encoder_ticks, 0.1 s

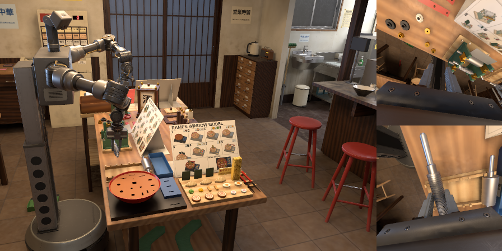R joints 87 49 -121 127 -65 -16 74, 343 -320 132, -9 0 -100, 100 0 -9, 27. L joints 105 33 -114 112 -70 26 4, 425 218 283, -32 -9 -94, 28 -96 0, 30. Torso joints 864. Base. Camera 215 -1938 941, 30 87 -38, 95 -31 4
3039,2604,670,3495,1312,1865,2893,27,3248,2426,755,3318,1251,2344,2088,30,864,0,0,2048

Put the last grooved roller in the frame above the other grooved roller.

3095,2472,699,3552,1276,1963,3082,1,3250,2428,755,3321,1251,2344,2089,30,864,0,0,2048
